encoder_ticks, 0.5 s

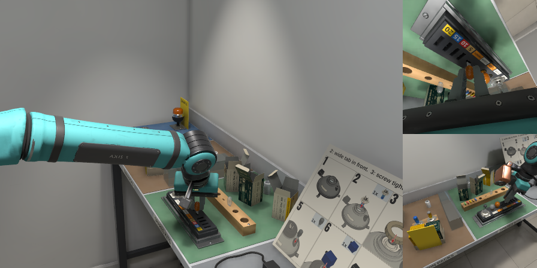R joints -14 -14 120 25 62 -67, 517 203 67, 13 42 -90, -95 31 0, 14. Camera 287 -698 636, 24 90 -36, 97 -25 2
1884,1887,3416,2331,2749,1285,14

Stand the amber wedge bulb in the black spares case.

1884,1890,3427,2335,2737,1278,12
